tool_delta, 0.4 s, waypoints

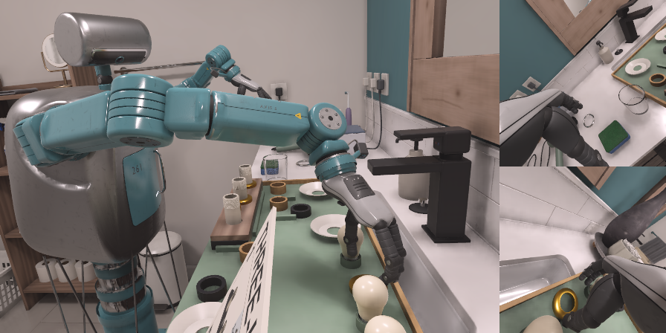R 157 298 447, 0 100 0, 35 0 -94, 66, tips 15 6 125, 24 88 126, 6 88 125. L -3 141 1178, 0 100 0, -99 0 11, 96, tips 15 12 123, 21 -106 124, 4 -106 125. Base. Camera 368, -3 28 96, 100 9 0

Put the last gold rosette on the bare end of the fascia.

R499500540499500500501t500500500i500500500m500500500
